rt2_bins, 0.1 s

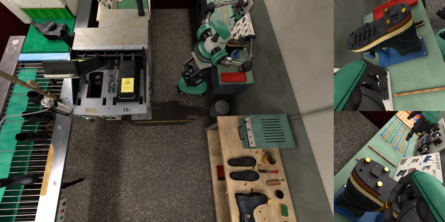R 405 -79 1111, 0 0 -100, 35 94 0, 3, tips 18 33 106, 18 59 108, 6 44 68, -10 41 60, -22 40 54. L 492 241 1125, -1 24 -97, -2 97 24, 71, tips 15 12 123, 15 -104 124, 6 -43 74, -10 -40 66, -21 -39 59. Base. Camera -930 -908 2448, 11 25 -96, 93 -38 1

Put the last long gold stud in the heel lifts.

0 120 143 130 128 128 128 255 128 128 128 128 128 128 128 128 128 128 128 128 128 128 128 128 128 128 128 128 128 67 128 128 128 128 128 128 128 128 128 128 128 128 128 128 128 128 128 128
